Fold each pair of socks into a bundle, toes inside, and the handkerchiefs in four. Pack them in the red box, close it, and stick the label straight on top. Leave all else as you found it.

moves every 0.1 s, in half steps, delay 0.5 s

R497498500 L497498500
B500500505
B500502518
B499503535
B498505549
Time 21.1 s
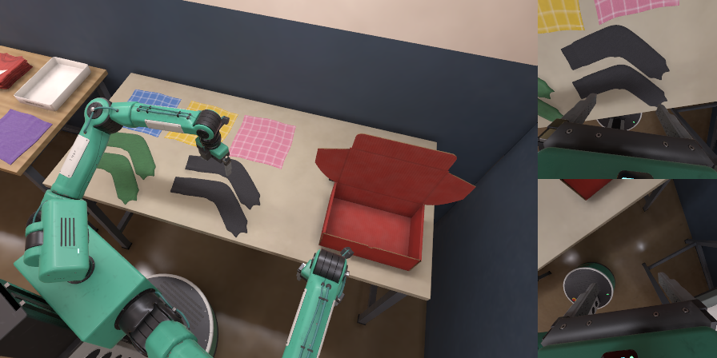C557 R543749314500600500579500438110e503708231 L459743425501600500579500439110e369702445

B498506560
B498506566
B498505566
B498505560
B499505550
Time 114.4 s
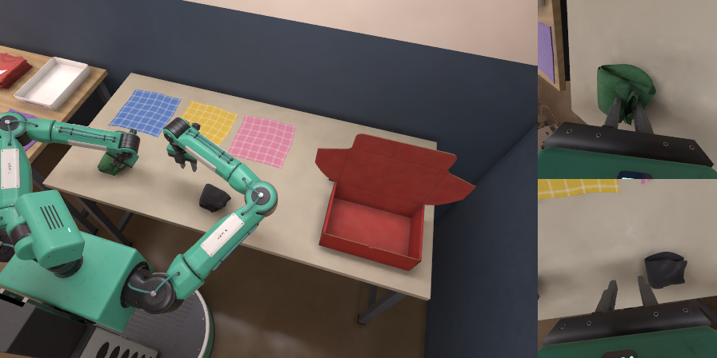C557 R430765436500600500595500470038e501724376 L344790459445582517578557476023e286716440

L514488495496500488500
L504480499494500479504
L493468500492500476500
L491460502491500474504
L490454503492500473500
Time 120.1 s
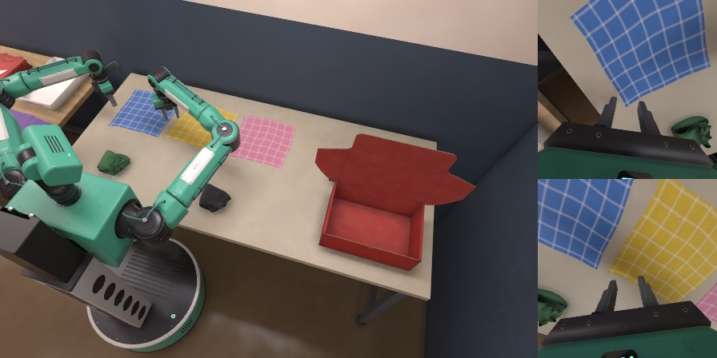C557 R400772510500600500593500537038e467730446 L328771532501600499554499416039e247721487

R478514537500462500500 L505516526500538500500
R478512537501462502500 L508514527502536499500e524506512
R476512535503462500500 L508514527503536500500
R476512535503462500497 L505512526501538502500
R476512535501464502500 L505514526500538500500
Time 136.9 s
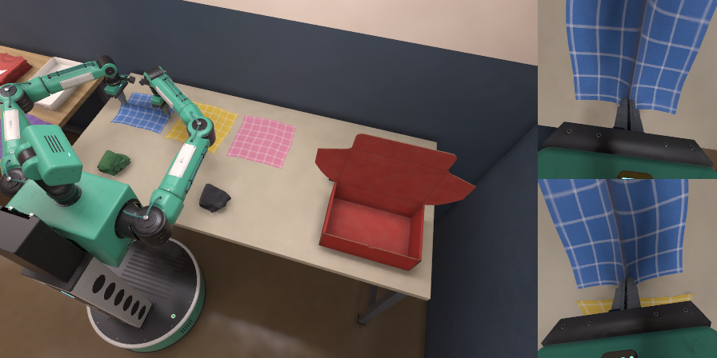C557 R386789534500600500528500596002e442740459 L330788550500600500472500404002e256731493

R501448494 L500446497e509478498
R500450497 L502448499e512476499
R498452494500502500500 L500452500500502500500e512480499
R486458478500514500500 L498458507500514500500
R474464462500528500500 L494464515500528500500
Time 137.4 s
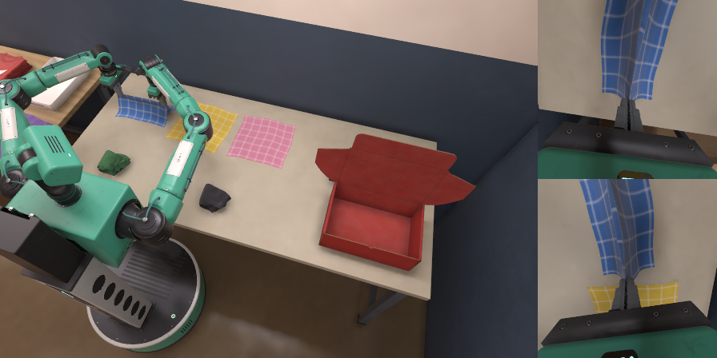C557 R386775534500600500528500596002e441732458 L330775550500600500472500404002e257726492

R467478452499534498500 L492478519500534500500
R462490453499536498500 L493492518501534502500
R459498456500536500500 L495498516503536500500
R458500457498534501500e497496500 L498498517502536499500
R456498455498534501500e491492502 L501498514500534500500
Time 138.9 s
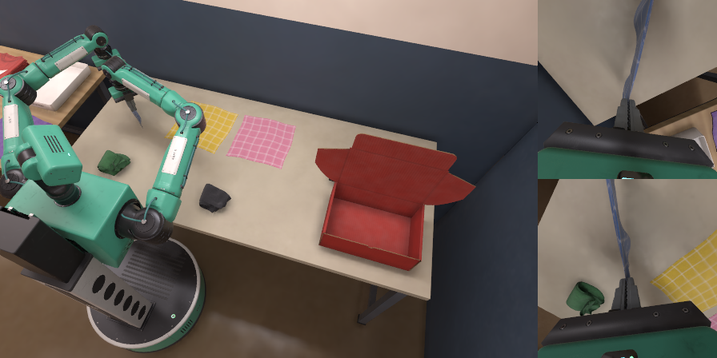C557 R359761510500600500585500552002e436721457 L329761559500600500415500447002e264721494

R440498477498534501500 L512498493502534499500
R442498479498534501500 L513498490503536500500
R443498480498534501500 L513498490503536500500
R442498483497534500500e444492499 L513496488502534499500
R441498484497536500500 L514498485500534500500
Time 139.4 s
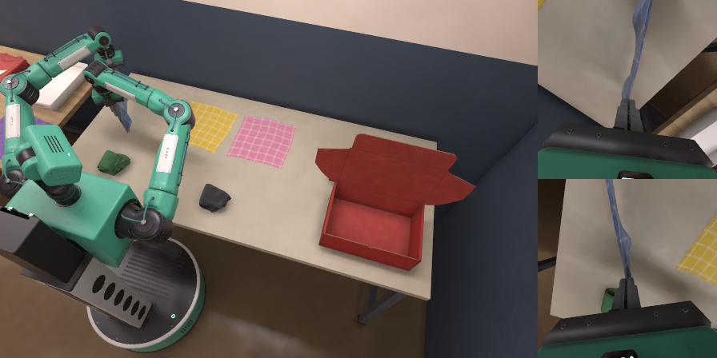C557 R344761503501600501598499521002e426719459 L331761560500600499402499478002e267721495

R438498487500536500500 L514498482502534499500e503498500
R443498490500532500500 L514498482502532499500
R464498489498520501500 L509496488503520500500
R486498491 L505498496503508500500
hold
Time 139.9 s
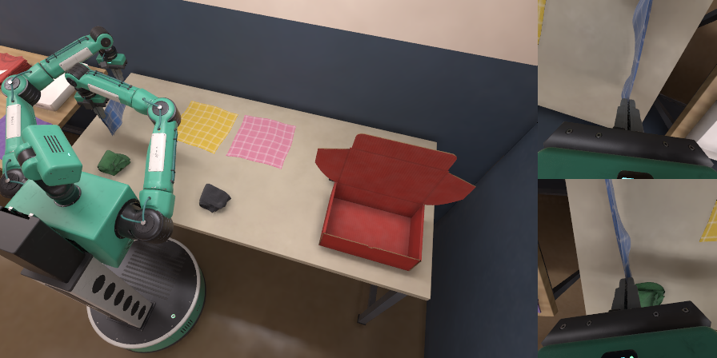C557 R328761500500600500599500489002e413717459 L334760557500600500401500511002e267722495

hold
hold
R507512490499498506500 L510510497504498502500
R515524486502498509500 L519522496505498506500
R522530486500498510500 L528530494504500509500
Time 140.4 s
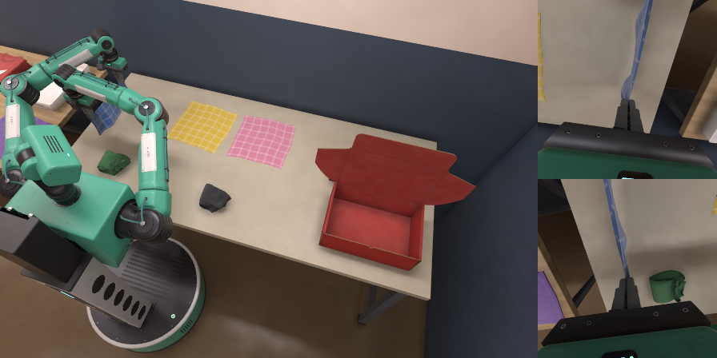C557 R319761499501600501595500469002e402716458 L336761554499600500405499530002e267722495

R525528486500498510500 L530528493504500509500
R525530484501500512500 L528528491507500510500
R527530482502500513500e560522503 L530530490506500511500
R532530483502498513500 L536530491507498512500
R537530482501498514500 L540530490507498512500e546502508
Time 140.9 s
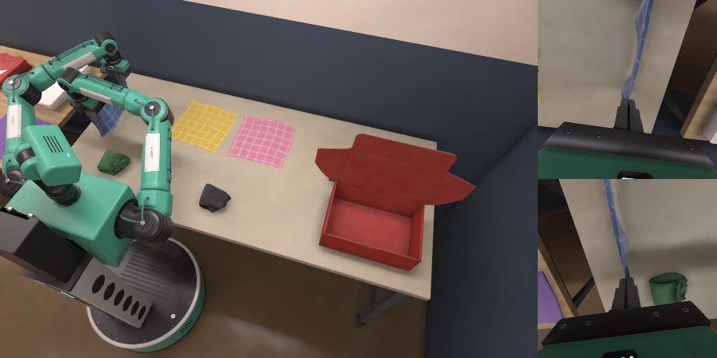C557 R321765498497600502595504470002e407718459 L338764553496600500405496530002e268723495

R538532481502498516500 L540530490508500514500
R537530480504498515500 L540530487507500512500
R536530481504498515500 L540530487507500512500
R535530484502498513500 L539528488507500512500
R537530482501500514500 L539528488507500512500
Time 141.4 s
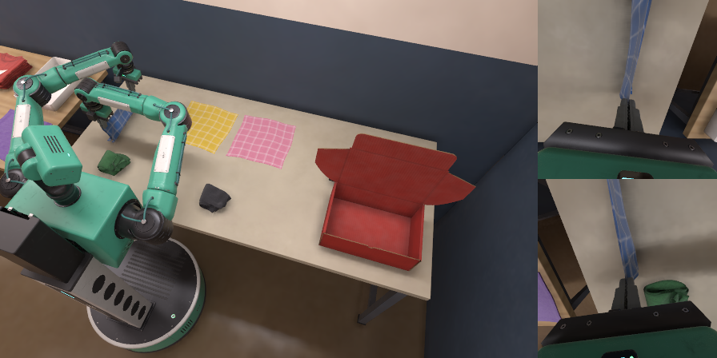C557 R329773496487599506594514470002e422723460 L346773551485599504406485530002e276725497

R535528484504500515500 L537528490508498514500
R535528484504498515500e563534480 L537526490508500514500
R534528482502498513500 L537526490507500512500
R534528482502498513500 L536526491507500512500
R534528485504498515500 L536526491507500512500e562510496
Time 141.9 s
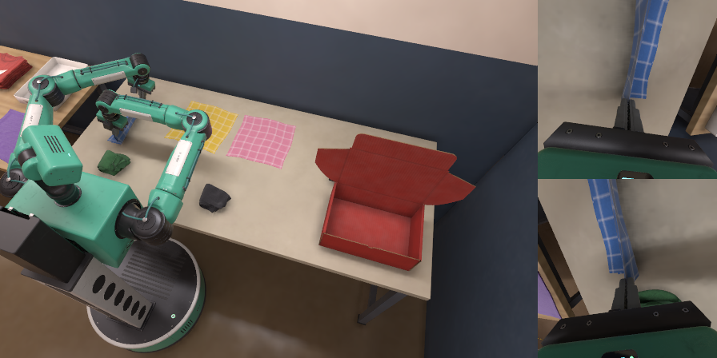C557 R339782493474596509592527471002e440731458 L357781548473596508409472529002e288726499

R534526485504498515500 L536526491507500512500
R531524484502498513500 L533522490507500512500
R516516488 L520512493
R504506492500498503500
L498498501
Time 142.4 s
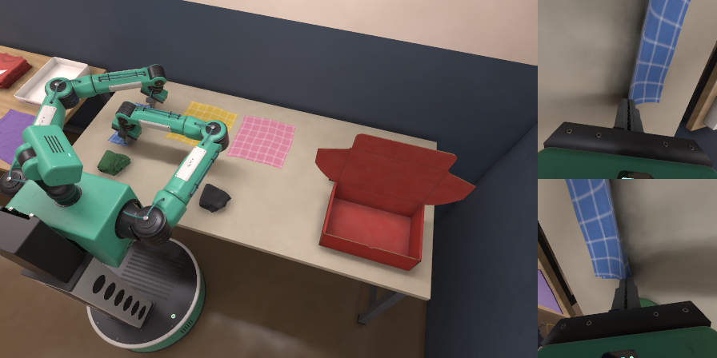C557 R349790489462592513587540472002e456739453 L366789545461592511413460528002e302729499

hold
R499500496500498500510 L501498502503500500510
R499498496500498500506 L501498502503500500506
hold
L500498497
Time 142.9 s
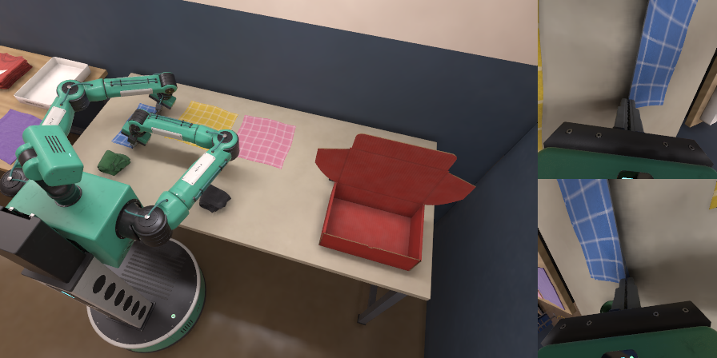C557 R354794488456588515584547473002e466746448 L371793543455588514416453527002e312731498

R500498500500500500507 L500496497500498500507
hold
R500496497500500500506 L500496497500500500506
R500494497 L500496497
R502494499 L502494496
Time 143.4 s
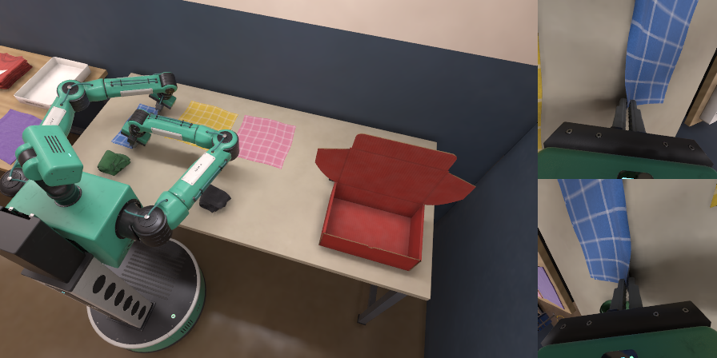C557 R354794487456588514584547473006e466746448 L372793544455588514416453527006e312731498

R512494496 L511494494
R524494489 L523494490
R532494486 L530492487
R533492488500500500508 L533490488502500499508
R518480494498500491500e505476496 L521480492497500490500
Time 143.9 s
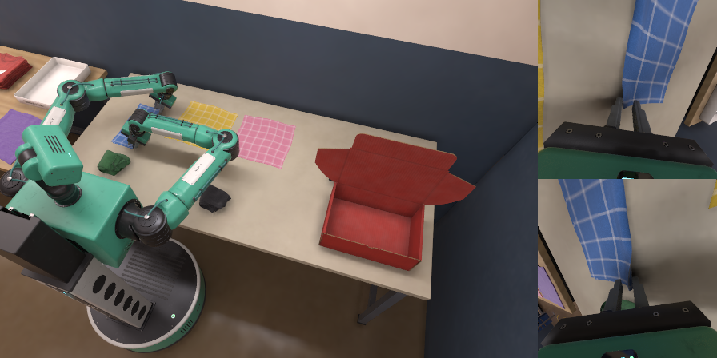C557 R354793487456588514584547473019e466746448 L372793543455588514416453526019e313731498

R500464497493498478516e466444521 L505464496493500478516
R487452500490498470500 L488452501490500470500e446480508
R486450501490500467500 L482448503489500468500
R493462500494496475500 L482460503492494476500
R503482498496488485500 L480482503496486485500
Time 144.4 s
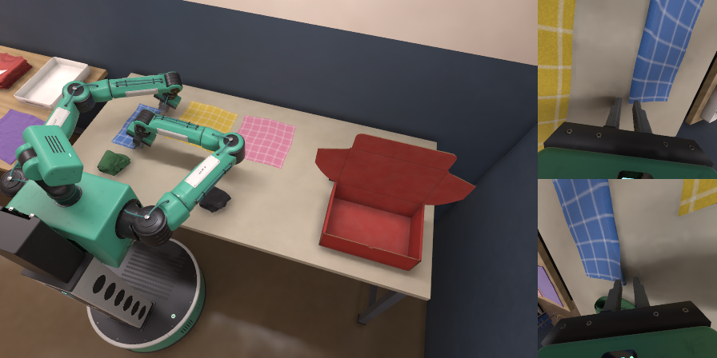C557 R361792485456589514584546473027e471746444 L379791541456589514416454526027e318731497

R512492499498484491500 L478492504497484492500
R513494498501484492500 L477494502495482494500
R512494496501482492500 L477494502497482492500
R510494497501482492500 L476494501497482492500
R510494500501484492500 L476494501497482492500
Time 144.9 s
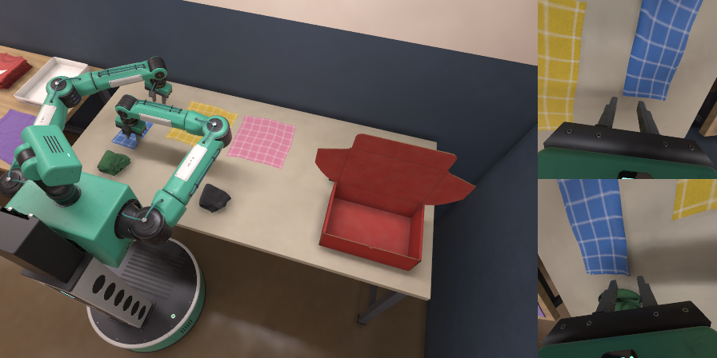C557 R359781485478597507594523473036e460730450 L376780542478597506406477526037e306727498

R511494502501484492500 L473494500497482492500
R514494502503478490500 L469492498497478490500
R518492504505470486500 L460490497498470487500e443502498
R520492510505466484500 L454490495498466484500e435502496
R518492514506466485500 L453490490498466484500e431508494
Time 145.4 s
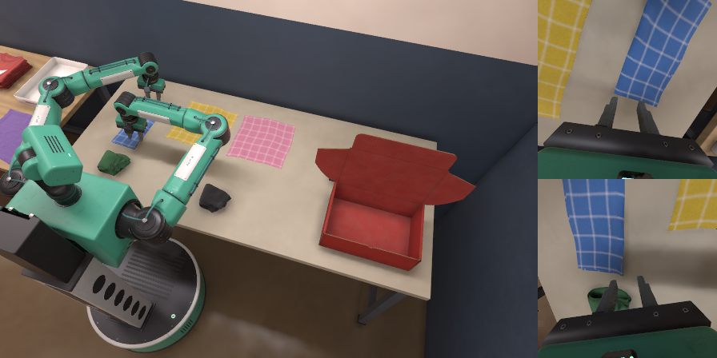C557 R363780485485599504598515489036e458728451 L370779543484599500402484511037e297728499

R518494517507466490500 L455494486496466488500e437508492
R516494518505466496500 L459496486496466495500
R516498521503466500500 L462496483497466500500
R514498525504466502500 L464496479497464500500
R510500527504466502500 L465498476496464498500
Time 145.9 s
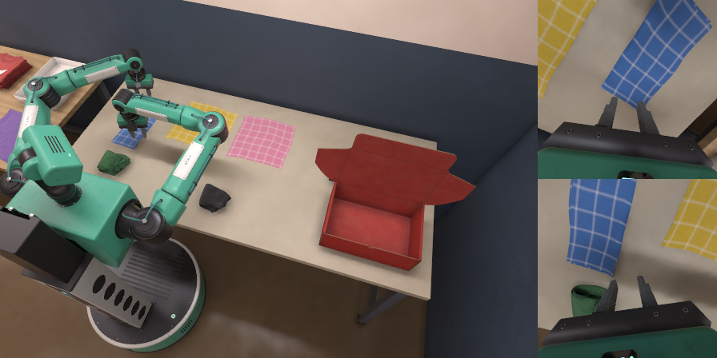C557 R367778488496600505599504514036e456725451 L359777543497600495401497486037e283728499

R506502528504466502500 L466500475496466498500
R503502530504466502500e500512503 L471502474496466498500
R500502530505466504500e494508505 L475504474496466498500
R496504531505466504500 L480506473496466498500
R494508532504466502500 L483506470497466500500e472502489
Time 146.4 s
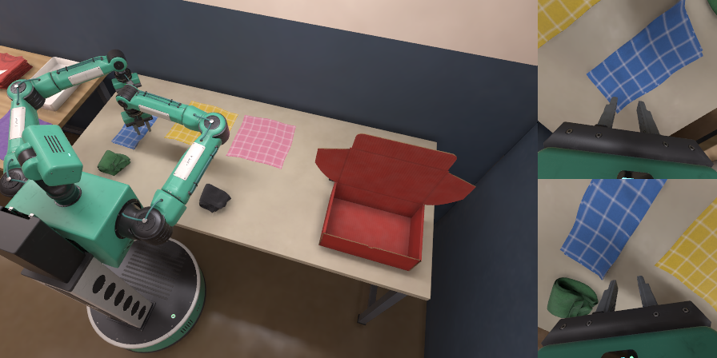C557 R371778494496600507589500545036e457726451 L349777539504600493411500454037e267729496

R490508533502466503500 L486508471497466500500e474500489
R487510532504466505500 L488508471498466497500e474504489
R483510530504466505500 L494508472498466497500e478508491
R480510530502466503500 L495510474498466497500e481504492
R476510528502466503500 L501510474498466497500
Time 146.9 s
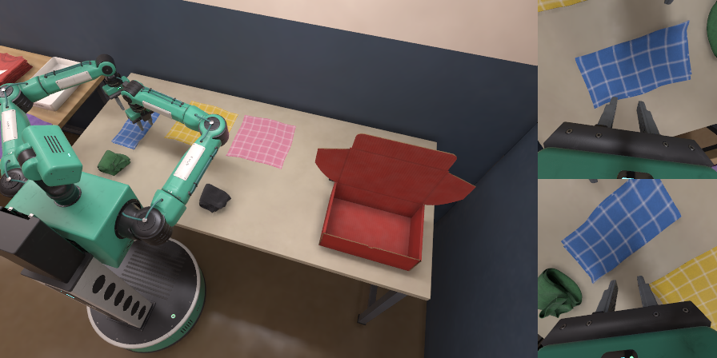C557 R371779503491599509570500571036e457729452 L341778532509599492430500428037e256731493

R472512526504466505500 L502510476498466497500
R480508517502476503500 L502508483499476498500
R492502506 L502502493
hold
hold
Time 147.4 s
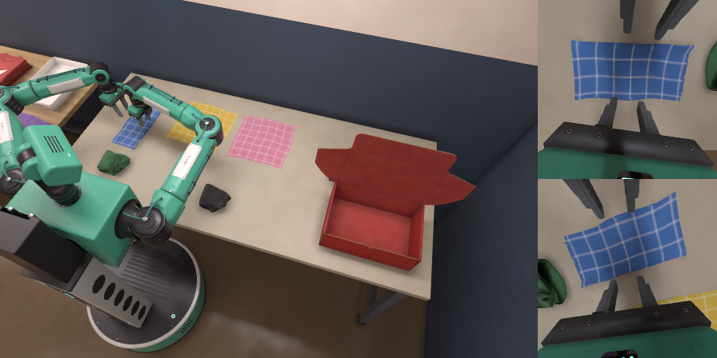C557 R366782512486599506543501590036e451734455 L339782525514599493457500410037e248731489

R501536502 L506536498
R500568503 L510568500
R501562502 L508562501
R502532499 L504532499
R502514496e502502499 L501512494
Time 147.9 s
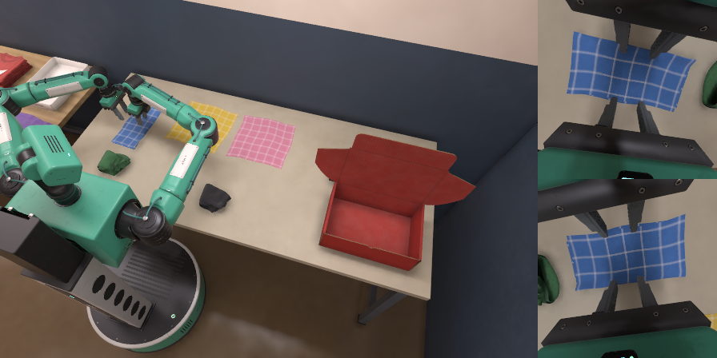C557 R363784515484599505530500595036e446737457 L339783523516599495470500405037e246732488

R502506496e500502500 L499506496
Re497504500 L500506497
Le504502502
hold
hold
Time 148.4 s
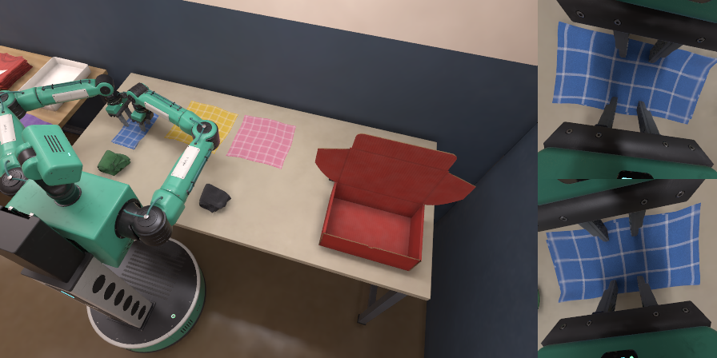C557 R362796516484599505530500595036e446744458 L341795523516599495470500405037e247737489

R500502497
hold
hold
R500504497
R502506499500500500495 L500506497500500500495
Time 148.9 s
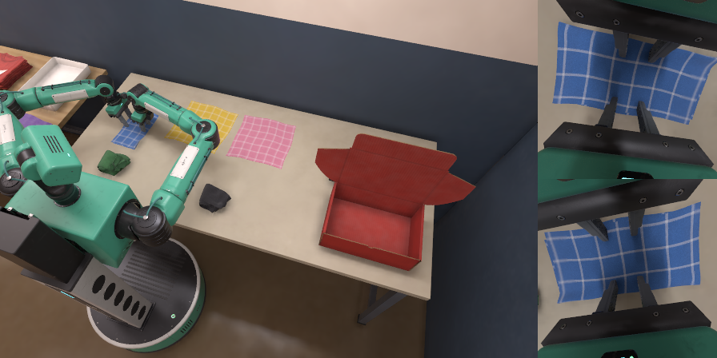C557 R363796516484598505530500595036e446742457 L341795523516599495470500405036e247737489

hold
hold
hold
hold
hold
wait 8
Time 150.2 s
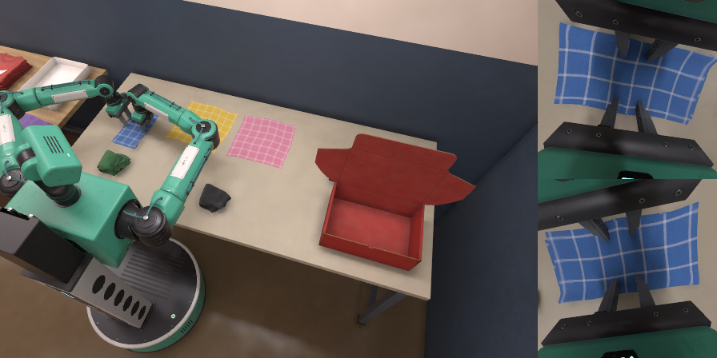C557 R363796516484598506530499595031e446743457 L341795523517599496470501405032e246737489

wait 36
R500504497500500500495 L500506497498500501495
hold
hold
hold
hold
hold
hold
hold
R500506497498500501495 L500506497499500498495
hold
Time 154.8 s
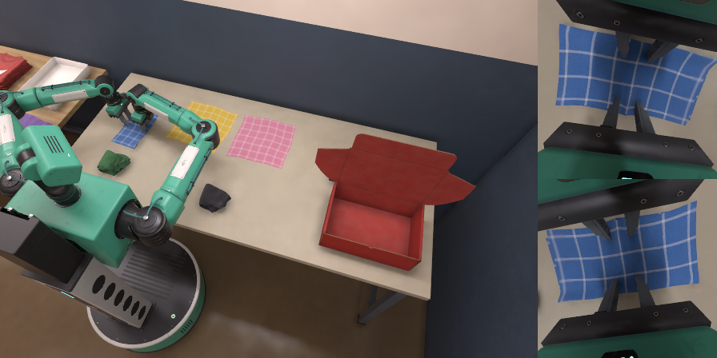C557 R363796516484598506530499595030e446742457 L341795523516599495470501405027e247737489

R502504499500500500497 L500506497498500501497
hold
R500506497500500500497 L500506497498500501497
hold
hold
hold
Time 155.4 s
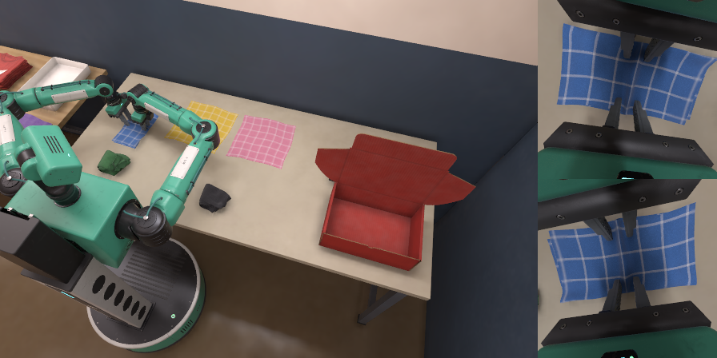C557 R363796516483598506530500595022e446743457 L341795523517598495470501405022e246737489

R500504497498500501495 L500506497500500500495
hold
hold
hold
R502506499500500500497 L500506497498500501496
R502506499500500500505
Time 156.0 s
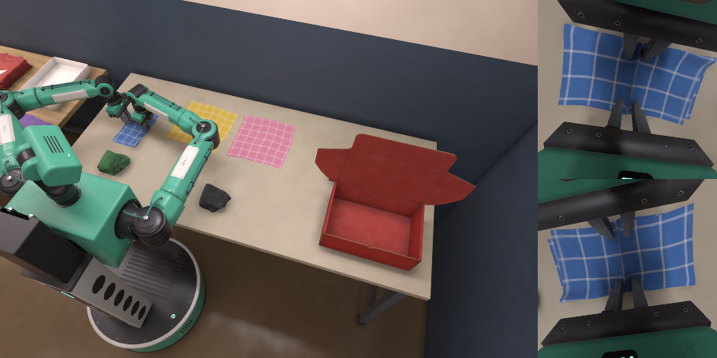C557 R362796516484598506530499595016e446743457 L341795523517599495470500405017e247737489

hold
hold
R500504497499500498490 L500506497500500500495
hold
hold
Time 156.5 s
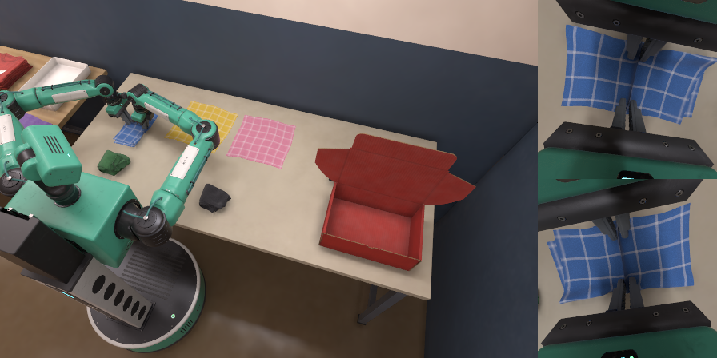C557 R362796516483598506530499595007e446743457 L341795523516599495470500405007e247737489

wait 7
L500498497
L505492496
L508490497
L509492496500500500510
L504496492500500500507
L500498490500500500513
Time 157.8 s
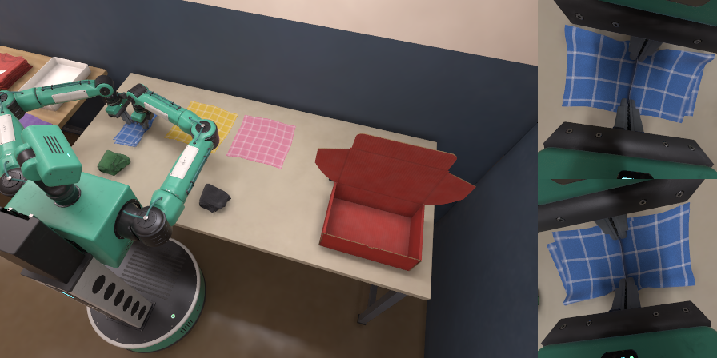C557 R362796516484599505530500595002e446743458 L341795523517599496470501405002e247737489

L498498491
L498498491500500500507
L497500490
L497500490499500498500
L492498496497500492500
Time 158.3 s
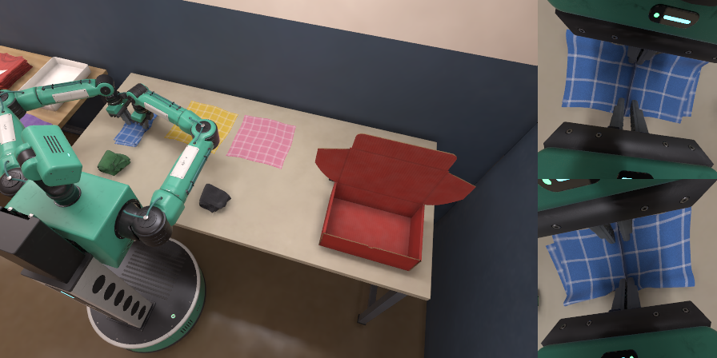C557 R362796516484599505530500595002e446743458 L342794522517599495470500405011e247737490

L487496502495500484500
L482496503493498478500
L482498503493498478500
L490502503e482510489
L498504501499500496500e499498498
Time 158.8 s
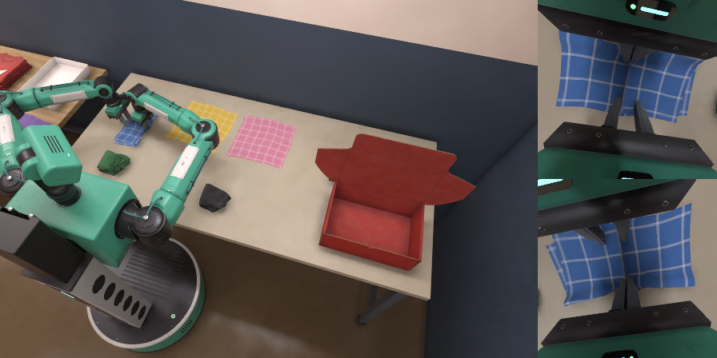C557 R362796516484599505530500595002e446743458 L341794520517598495470500405025e246737489

Le504496502
hold
hold
L500500497
hold
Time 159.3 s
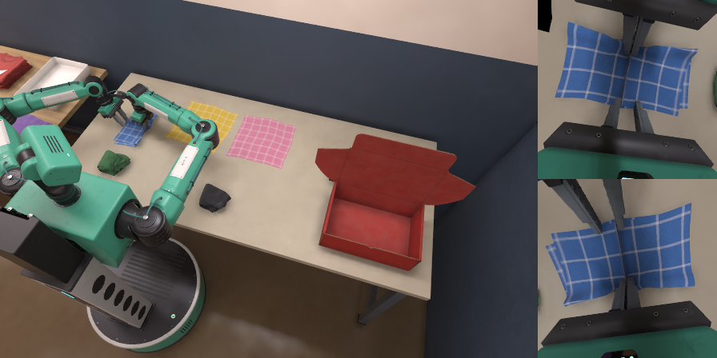C557 R362796516484599505530500595002e446742458 L337794521532594490471500404025e237741484

hold
hold
L502500499
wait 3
L500498500
L500500503
L500504503
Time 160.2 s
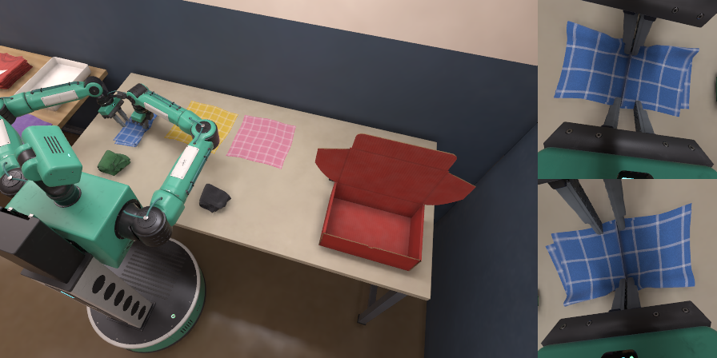C557 R362796516484599505530500595002e446743458 L337795521533594490470500404025e237740484

L500506500
L500508500
hold
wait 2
L500506497498500501497
L502506499
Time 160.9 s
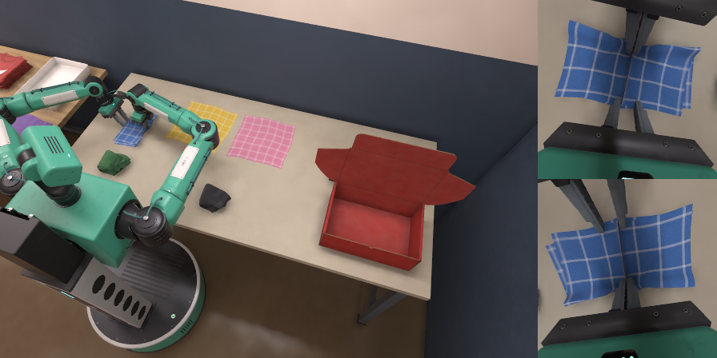C557 R362796516484599506530500595002e446743458 L337795522533594490470501404024e237741484

L501508502498500501496
L501508502
L501506502500500503497
L502508503
L502508503500500500496
hold
L501506502498500501497
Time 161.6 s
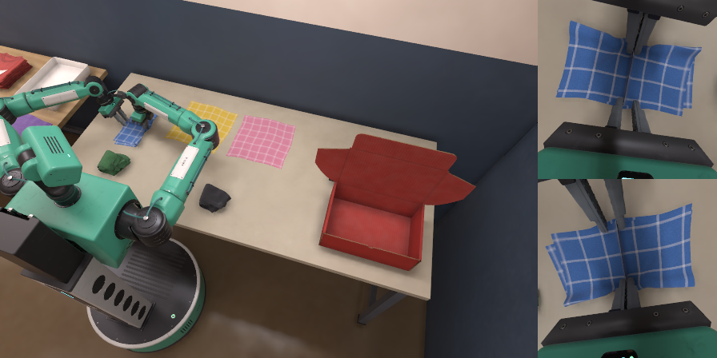C557 R362796516484599505530500595002e446743458 L337795522533594490470500405017e237741484

L502506503
L502508503500500500495
hold
L501506502
hold
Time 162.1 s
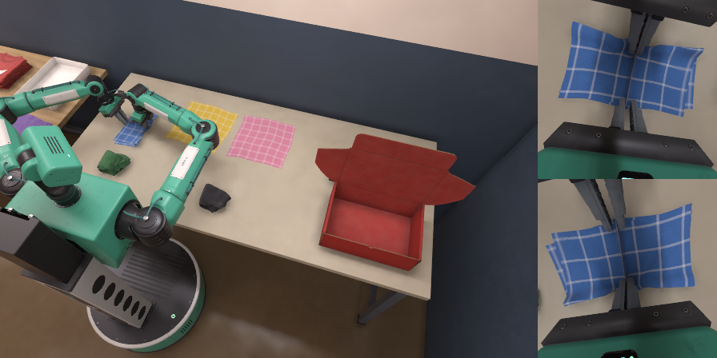C557 R362796516484599506530500595002e446743458 L337795523533594490470501405010e238741484

L501508502
hold
hold
hold
R502502499501500504500 L500504500501500502510
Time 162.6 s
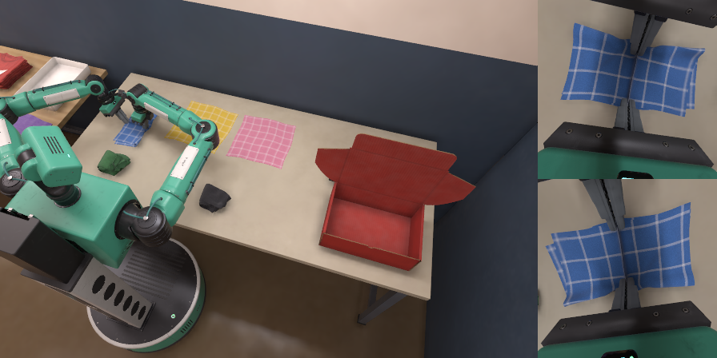C557 R362796516484599506530500595002e446743458 L338795524533594490470500405002e238741485

R502498499502500506500 L502500499501500502507
R502496496502500506500 L503496498
R502494496503500508500 L503494498501500502500
R502492499502500509500 L505494496504500512500
R502494499502500509500 L508496494508500524500
R503498498504500509500 L512500493510500530500
